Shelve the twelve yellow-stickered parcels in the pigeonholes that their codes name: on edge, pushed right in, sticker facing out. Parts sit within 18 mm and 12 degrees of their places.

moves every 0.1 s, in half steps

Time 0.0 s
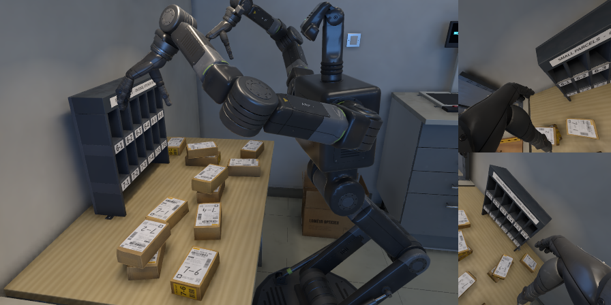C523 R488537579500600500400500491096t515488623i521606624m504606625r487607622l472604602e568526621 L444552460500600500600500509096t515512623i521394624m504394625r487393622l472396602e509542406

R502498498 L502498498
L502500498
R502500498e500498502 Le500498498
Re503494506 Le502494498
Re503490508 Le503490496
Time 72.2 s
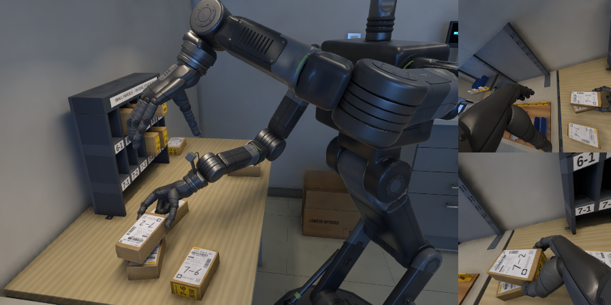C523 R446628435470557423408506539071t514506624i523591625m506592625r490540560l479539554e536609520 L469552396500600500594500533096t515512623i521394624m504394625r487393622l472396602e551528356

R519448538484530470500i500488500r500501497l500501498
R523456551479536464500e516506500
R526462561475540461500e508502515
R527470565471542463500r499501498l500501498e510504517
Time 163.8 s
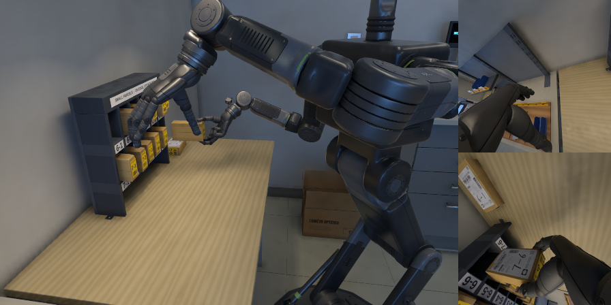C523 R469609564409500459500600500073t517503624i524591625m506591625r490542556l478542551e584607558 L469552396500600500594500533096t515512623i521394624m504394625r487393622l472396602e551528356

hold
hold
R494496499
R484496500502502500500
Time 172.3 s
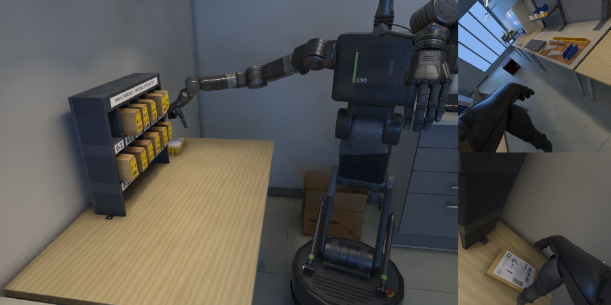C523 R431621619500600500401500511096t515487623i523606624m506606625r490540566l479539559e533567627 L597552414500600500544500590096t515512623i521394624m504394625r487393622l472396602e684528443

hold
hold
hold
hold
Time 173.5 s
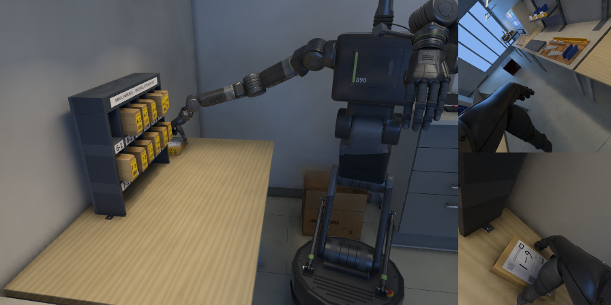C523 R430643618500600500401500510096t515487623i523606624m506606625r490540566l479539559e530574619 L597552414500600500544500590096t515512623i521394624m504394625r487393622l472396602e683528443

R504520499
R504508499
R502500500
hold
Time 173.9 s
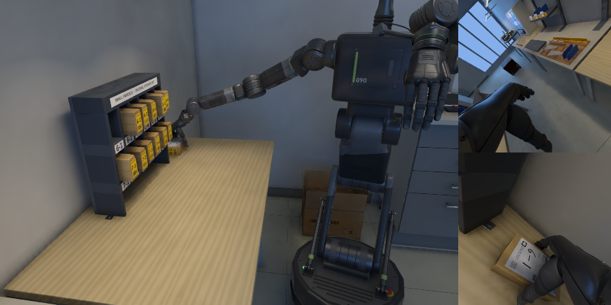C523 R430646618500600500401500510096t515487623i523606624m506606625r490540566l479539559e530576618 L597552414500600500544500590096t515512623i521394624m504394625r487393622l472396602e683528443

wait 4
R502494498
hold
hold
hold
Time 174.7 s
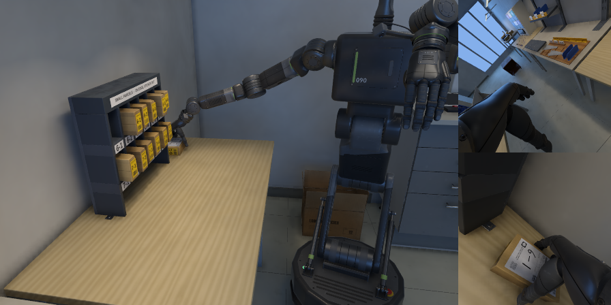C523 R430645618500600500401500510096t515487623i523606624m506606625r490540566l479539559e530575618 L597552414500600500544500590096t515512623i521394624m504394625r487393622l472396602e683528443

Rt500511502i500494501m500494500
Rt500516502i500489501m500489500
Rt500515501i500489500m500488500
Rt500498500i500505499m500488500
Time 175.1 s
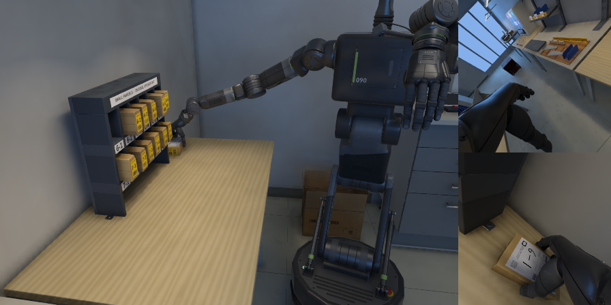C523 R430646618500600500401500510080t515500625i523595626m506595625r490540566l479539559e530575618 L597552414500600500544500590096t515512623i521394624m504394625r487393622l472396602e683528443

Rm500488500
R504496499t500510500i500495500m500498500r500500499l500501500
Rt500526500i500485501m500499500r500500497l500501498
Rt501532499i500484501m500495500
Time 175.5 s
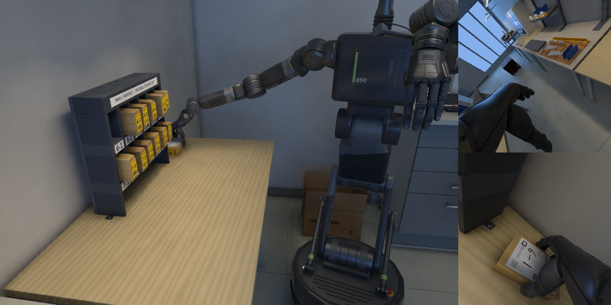C523 R430646618500600500401500510077t515503625i524595626m506595625r490540564l479539558e530575618 L597552414500600500544500590096t515512623i521394624m504394625r487393622l472396602e683528443

R502490498t501523499i500491500m500489499r500500497l501500497
R504482497500498500500i499489501m500486499r500500497l501501498
R519472493500492500500r500500497l501501498
R543464488500482500500r500500497l500500498
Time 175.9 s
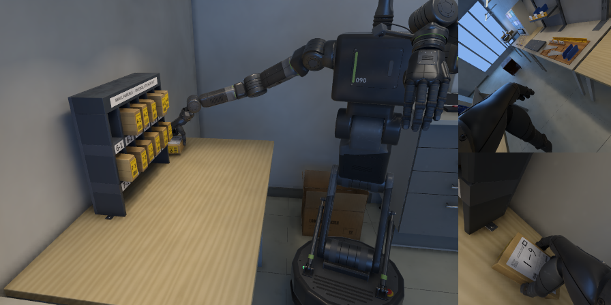C523 R432642617500600500400500507075t516504625i523594626m506594625r490540561l479540555e531575620 L596552414500600500544500590096t515512623i521394624m504394625r487393622l472396602e683528443

R570462481500472500500
R589462472498462500500r500501497l500500498
R600464463498456500500
R601466453500452500500e578512544
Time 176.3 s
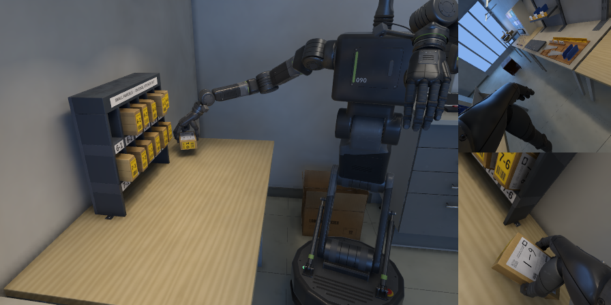C523 R450635611500600500402500479075t516504625i523594626m506594625r490541558l479540553e547574634 L597552414500600500544500590096t515512623i521394624m504394625r487393622l472396602e684528443

R595470441500452500500t500522499m500488499r500501498l500501498e571532521
R590472430500452498500e558528513
R580476417498452498500e541524503
R571478408498452498500r499501499l500501499e524524495
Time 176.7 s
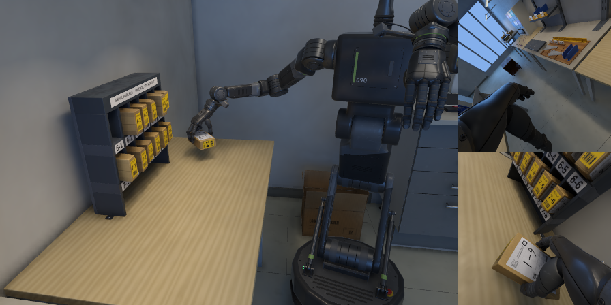C523 R468630597500600500414500448075t515504625i523594626m506594625r490542556l478541551e559579638 L597552414500600500544500590096t515512623i521394624m504394625r487393622l472396602e683528443

R559482397498452498500e503516490
R546486391500450500500
R532492387500450500500
R517500385500452498500
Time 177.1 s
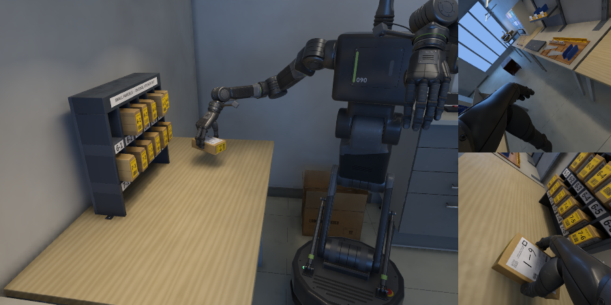C523 R476628575500600501437500422075t515504625i523594626m506594625r490543556l478542551e557581636 L597552414500600500544500590096t515512623i521394624m504394625r487393622l472396602e683528443

R501510387500454498500
R485520389498454500500
R473532403498454500500
R462544422498456500500
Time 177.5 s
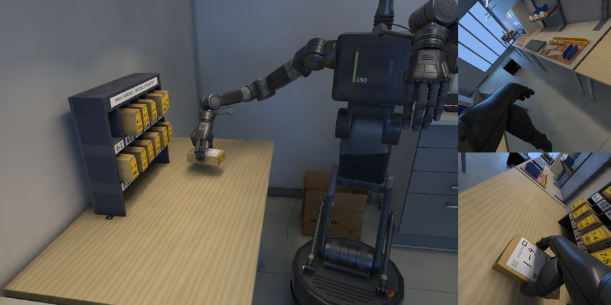C523 R472634554500600501466501406075t515504625i523594626m506594625r490543556l478542551e541580626 L597552414500600500544500590096t515512623i521394624m504394625r487393622l472396602e683528443

R461548449498464500500
R470544472498476500500
R482536488500486502500
R494524497500494502500
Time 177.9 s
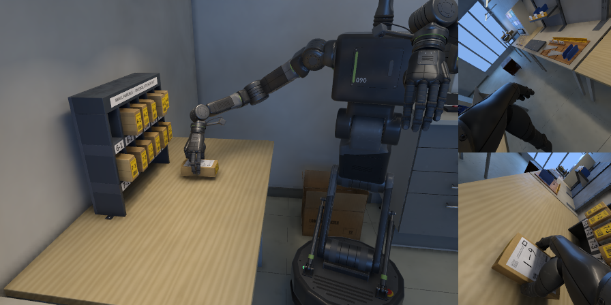C523 R466644548500600501482501402075t515504625i523594626m506594625r490543556l478542551e532582614 L596552414500600500544500590096t515512623i521394624m504394625r487393622l472396602e683528443

R500514500
hold
hold
hold
R502498500t500511500i500495501m500494500
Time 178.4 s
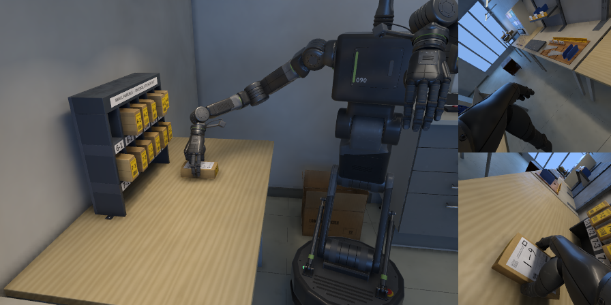C523 R466645548500600500482500402075t515504625i523594626m506594625r490543556l478542551e532583613 L597552414500600500544500590096t515512623i521394624m504394625r487393622l472396602e683528443

R502500500t501500500i500499500m500499500
R502500500t500499500i500501500m500501500
R502500500t500499500i500502500m500502500
Rt500499500i500502500m500502500
R502500502t500499500i500503500m500503500
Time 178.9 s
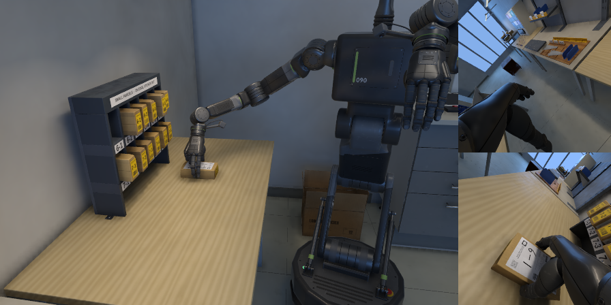C523 R466646548500600500482500402082t515500624i524597626m506597625r490543556l478542551e532583613 L597552414500600500544500590096t515512623i521394624m504394625r487393622l472396602e683528443

R502494502t500492500i500507499m500508500r500500503l500499503
R502486500t500488498i500509498m500509500r500499503
R502468500t500490498i500506499r500498507l501498506
R502452500500504498500t500495499m500503500r500499504l501499503
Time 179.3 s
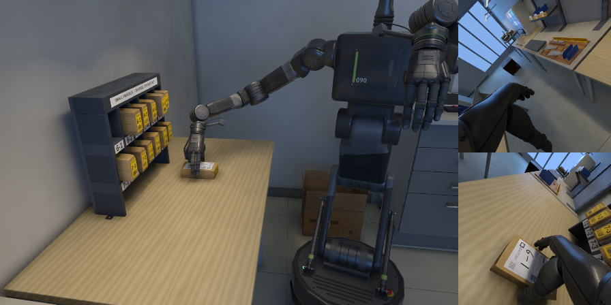C523 R466642548500600500481500402096t515489623i524607624m506606625r490541561l478540555e532582614 L596552414500600500544500590096t515512623i521394624m504394625r487393622l472396602e683528443

R504450501497518494500l501498503
R508458501497534490500r500500502l501499503
R510470501494550487500
R512478498492558483500r500500502
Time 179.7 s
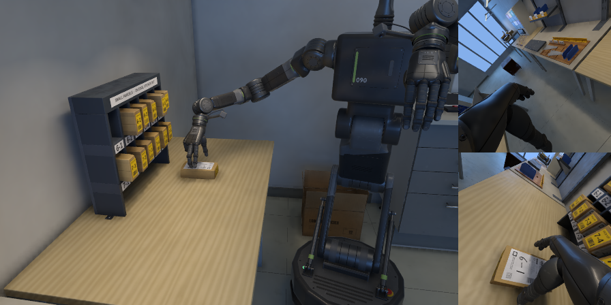C523 R468635548507600496456500410096t515487623i524606624m506606625r490541564l479539559e534580618 L597552414500600500544500590096t515512623i521394624m504394625r487393622l472396602e683528443

R516486500490562483500r500500502l500500501
R518490500488566483500
R520492499486568486500
R520492499484568486500
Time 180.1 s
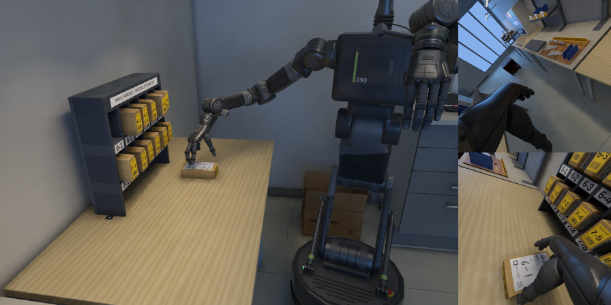C523 R471633548513597482420500440096t515488623i524606624m506606625r490541565l479539559e541584623 L597552414500600500544500590096t515512623i521394624m504394625r487393622l472396602e683528443

R520492499482566488500
R520492499481566490500
R522494499479566495500
R524496499479566497500
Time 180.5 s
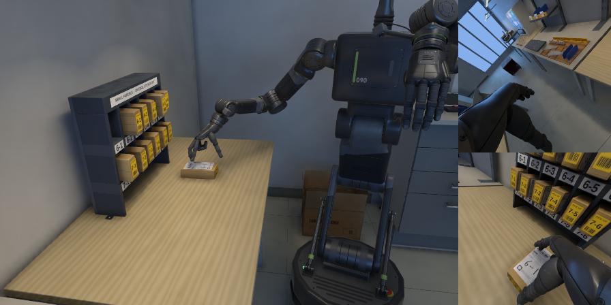C523 R475632547506593463401499483096t515488623i524606624m506606625r490541565l479539559e554595621 L597552414500600500544500590096t515512623i521394624m504394625r487393622l472396602e683528443

R524496497480566499500
R526496497480566501500
R526496497480566503500
R526498497480566505500e578556415
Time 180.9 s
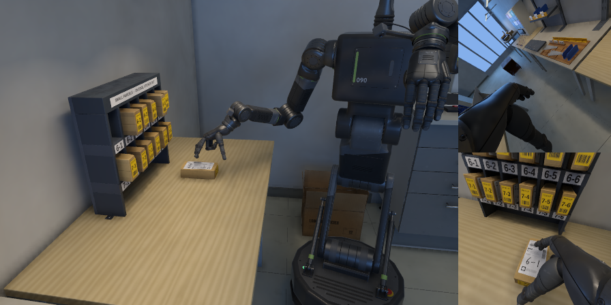C523 R479631546485586452405500530096t515488623i524606624m506606625r490541565l479539559e571609608 L597552414500600500544500590096t515512623i521394624m504394625r487393622l472396602e683528443

R526498495483566506500e564540431
R528498494483566510500e546524452
R528498494485566512500e533516461
R526500495486568514500e519512461
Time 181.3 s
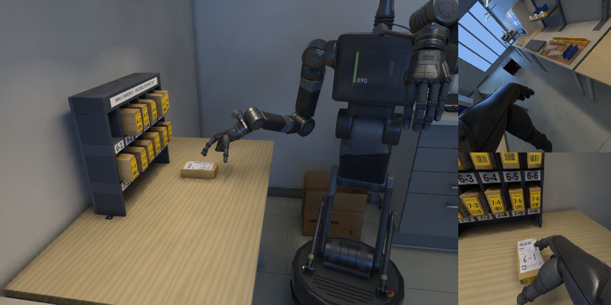C523 R484631545457579456429500570096t515488623i524606624m506606625r490541565l479539559e582615597 L597552414500600500544500590096t515512623i521394624m504394625r487393622l472396602e683528443

R523500493486568516500e505510461
R523502491488566518500e489508461
R525502491490566517500e489510445
R523502491492568519500e498512420
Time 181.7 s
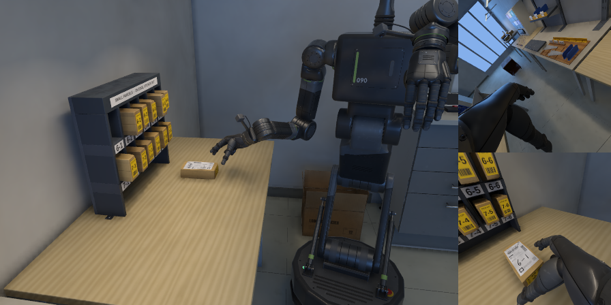C523 R488631544431569477469500595096t515488623i524606624m506606625r490541565l479539559e581617588 L597552414500600500544500590096t515512623i521394624m504394625r487393622l472396602e683528443

R521506489497566521500e505510400
R519508489499564520500e501504397
R515508490500552516500e495498416
R509506495500538512500e490496441
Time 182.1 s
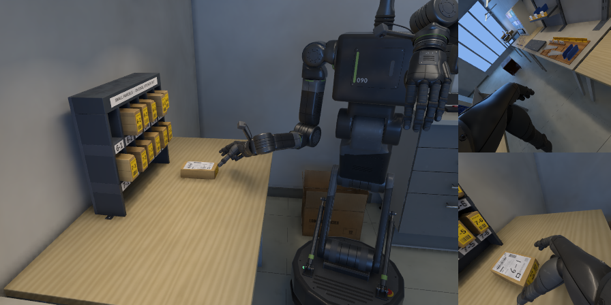C523 R490632543420559508509500600096t515488623i524606624m506606625r490541565l479539559e582618569 L597552414500600500544500590096t515512623i521394624m504394625r487393622l472396602e683528443

R506502499499524506500
R502500502500512502500
hold
hold
hold
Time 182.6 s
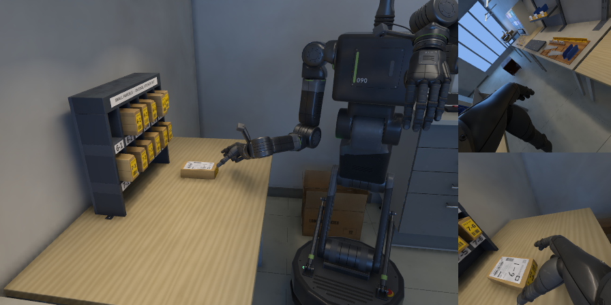C523 R491633543419557514518500598096t515488623i524606624m506606625r490541565l479539559e581618564 L597552414500600500544500590096t515512623i521394624m504394625r487393622l472396602e683528443

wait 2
R500500502
hold
R501500504
hold
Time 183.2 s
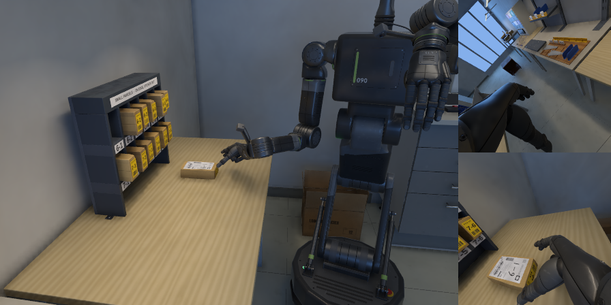C523 R491633543419557514517500598096t515488623i524606624m506606625r490541565l479539559e581618564 L597552414500600500544500590096t515512623i521394624m504394625r487393622l472396602e683528443

hold
hold
R498502502
R493510505
R481522509498498500500
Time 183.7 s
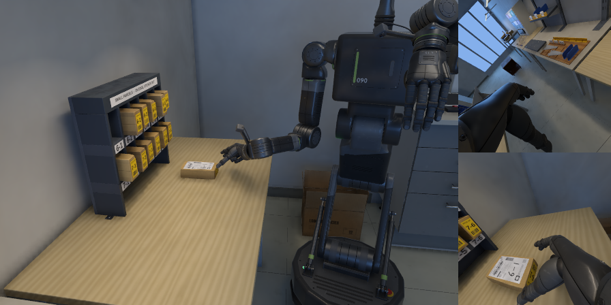C523 R490634544419557514517500598096t515488623i524606624m506606625r490541565l479539559e580618564 L597552414500600500544500590096t515512623i521394624m504394625r487393622l472396602e683528443

R473530510
R467536508
R467536506
R472530506
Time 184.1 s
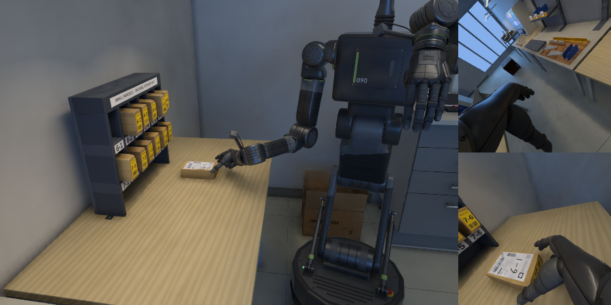C523 R483642545419557513517501599096t515488623i524606624m506606625r490541565l479539559e576617564 L597552414500600500544500590096t515512623i521394624m504394625r487393622l472396602e683528443

R482520504
R490510503
R496504503
hold
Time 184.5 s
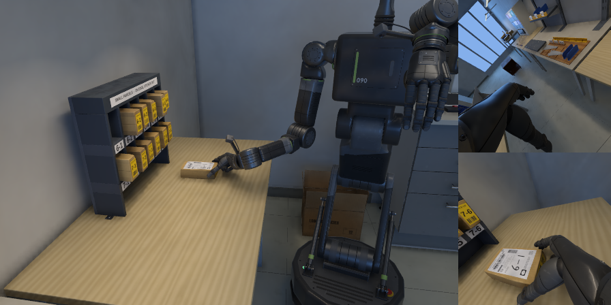C523 R480645546419557513517501599096t515488623i524606624m506606625r490541565l479539559e574617563 L597552414500600500544500590096t515512623i521394624m504394625r487393622l472396602e683528443

hold
hold
Rt500505501i500494501m500494500
Rt500511501i500489501m500489500
Rt500512501i500488501m500488500
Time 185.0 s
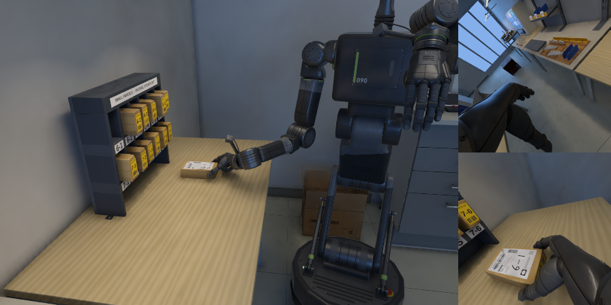C523 R480645546419558513517501599087t515496624i524597625m506598625r490541565l479539559e574617563 L597552414500600500544500590096t515512623i521394624m504394625r487393622l472396602e683528443

Rt500513500i500488500m500488500
Rt500512500i500493500m500488500
Rt500505501i500499500m500499500
Rt501513501i499495501m500496500r500500498l500501498
Rt501522500i499491501m500492499r500500497l501500497
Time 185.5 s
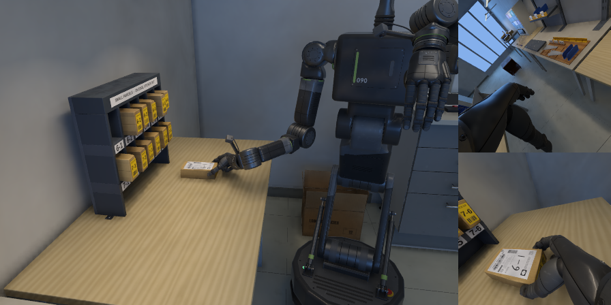C523 R480645546419558513517501599077t515501624i524593625m506594625r490541564l478539558e574617563 L597552414500600500544500590096t515512623i521394624m504394625r487393622l472396602e683528443

R502490502t501523500i499489501m500489499l501501497
R502480502t501523499i499487500m500487499r500500497l501501497
R501458496492500503500r500500497
R502432484480500505500l500500498
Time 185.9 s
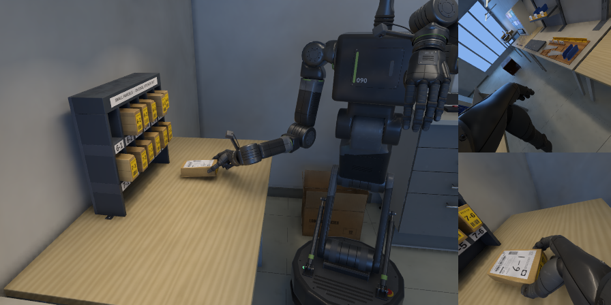C523 R480640545419557511516504599075t514502624i523592625m506593625r490541561l479540555e575617563 L597552414500600500544500590096t515512623i521394624m504394625r487393622l472396602e683528443

R504414465469500506500t503523499r500501497l500500498e499496480
R505404447457502508500e497494464
R505404431451502510500r500501497l500501498 L502498502
R502408421449500511500
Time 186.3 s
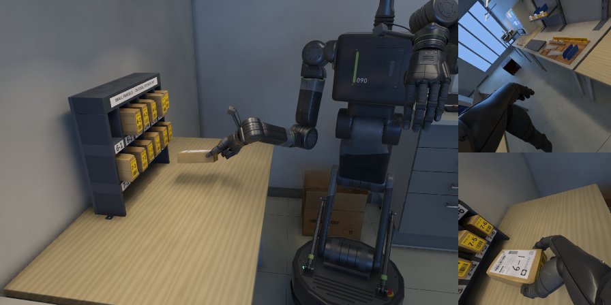C523 R481621532416554494516535592075t515503624i523593625m506593625r490542557l478541552e575616556 L597552414500600500544500590096t515512623i521394624m504394625r487393622l472396602e683528443

R501412415449500511500
R499416413449500511500m499488499r500501499l500501499e482476438
R496418410447500511500e473474445
R492420408447500511500e473470445
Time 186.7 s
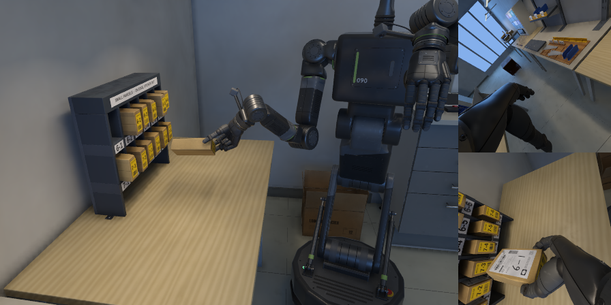C523 R480604513412542476513567573075t515503624i523593625m506593625r490543556l478542551e571611543 L597552414500600500544500590096t515512623i521394624m504394625r487393622l472396602e683528443

R488422407447500511500e473468445
R484424407447500511500e473466449
R476426408447500511500e471464451
R468428411449500511500e485456444
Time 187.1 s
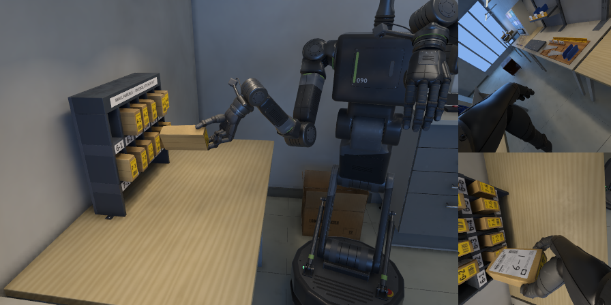C523 R475588493410525464508590543075t516503624i523593625m506593625r490543556l478542551e566604531 L597552414500600500544500590096t515512623i521394624m504394625r487393622l472396602e683528443

R455434417449500511500e505446427
R438440427447498511500e512438420
R432454446453498510500e504444435
R438470470463500509500e491458463
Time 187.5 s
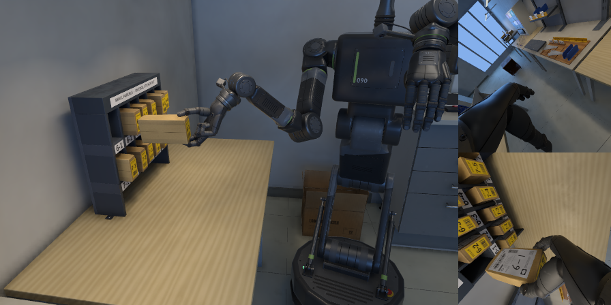C523 R462576479409505459502600510075t516503624i523593625m506593625r490543556l478542551e566592517 L597552414500600500544500590096t515512623i521394624m504394625r487393622l472396602e683528443

R452484488474500505500t500522499i500487501e486476484
R471492498486500504500e489488493
R488498504
hold
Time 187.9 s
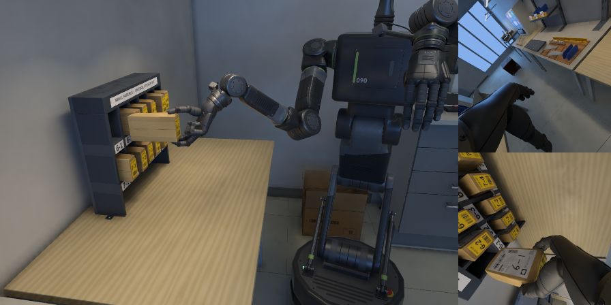C523 R457575478409500459500600500075t516503624i523593625m506593625r490543556l478542551e564589514 L597552414500600500544500590096t515512623i521394624m504394625r487393622l472396602e683528443

hold
Rt499522499m501488499
hold
R500496502
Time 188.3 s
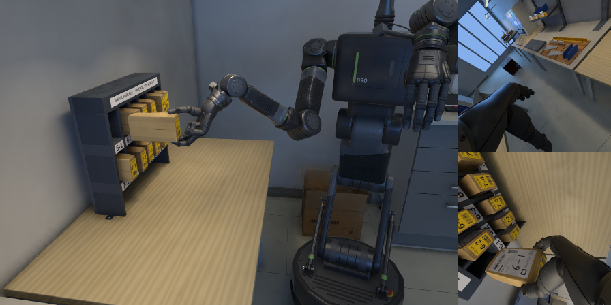C523 R457575478409500459500600501075t515503624i524593625m507593625r490543556l478542551e564589514 L597552414500600500544500590096t515512623i521394624m504394625r487393622l472396602e683528443

R494496503
R484496504
R471496508500498500500e469494508
R459496511
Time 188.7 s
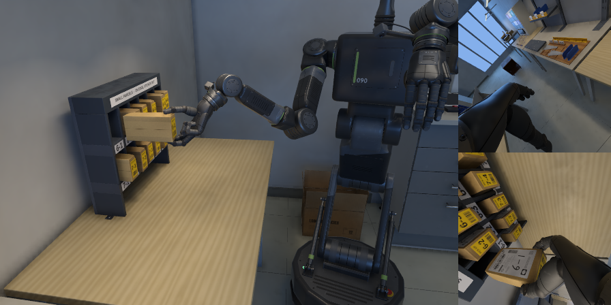C523 R452575478409500458500600501075t515503624i524593625m507593625r490543556l478542551e561588515 L597552414500600500544500590096t515512623i521394624m504394625r487393622l472396602e683528443

R449496513
R447498513e462476501
R445498513e460476501
R445498511e457476508
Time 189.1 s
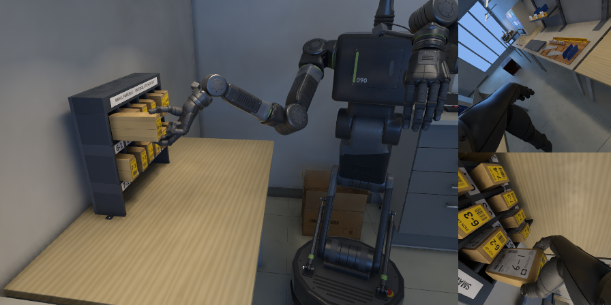C523 R441575481409500458500600501075t515503624i524593625m507593625r490543556l478542551e553584516 L596552414500600500544500590096t515512623i521394624m504394625r487393622l472396602e683527443

R443498513e451478512
R441498514e451474514
R439502514e450472517
R441500514e450470519
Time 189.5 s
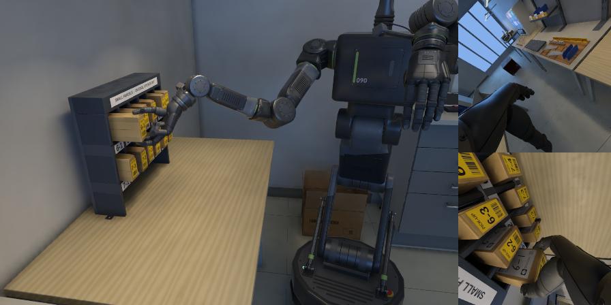C523 R428576483409500458500600501075t515503624i524593625m507593625r490543556l478542551e543579519 L596552414500600500544500590096t515512623i521394624m504394625r487393622l472396602e683528443

R451500512
R461500511e469472506
R475498507e482474498
R486498504e489478495
